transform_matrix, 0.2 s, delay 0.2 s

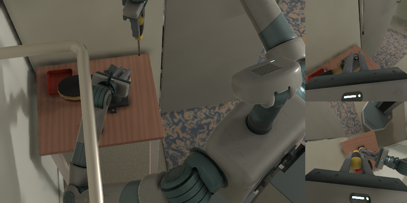R 585 -53 418, 1 -1 -100, -45 89 -1, 31. L 594 14 214, 36 -72 -60, -89 -45 0, 18. Base. Camera -95 530 1586, 34 -33 -88, -68 -73 1
right matrix: -0.891 -0.454 0.006 0.585 -0.454 0.891 -0.007 -0.053 -0.002 -0.009 -1.000 0.418; gripper: 0.031
left matrix: 0.269 -0.894 0.359 0.594 -0.533 -0.449 -0.717 0.014 0.802 0.002 -0.597 0.214; gripper: 0.018
base: 0.000 0.000 0.000

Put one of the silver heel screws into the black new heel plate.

right matrix: -0.891 -0.454 0.006 0.585 -0.454 0.891 -0.007 -0.052 -0.002 -0.009 -1.000 0.418; gripper: 0.000
left matrix: 0.269 -0.894 0.359 0.594 -0.533 -0.449 -0.717 0.015 0.802 0.002 -0.598 0.209
